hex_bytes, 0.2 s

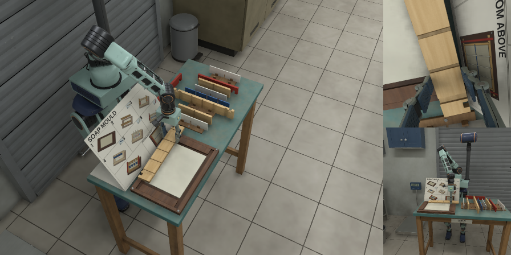R -107 1350 1114, 1 100 2, -90 0 43, 57. Base. Camera 1395, -1 76 65, 100 1 0

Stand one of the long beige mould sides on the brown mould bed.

80F7656F6800800800A78800800800
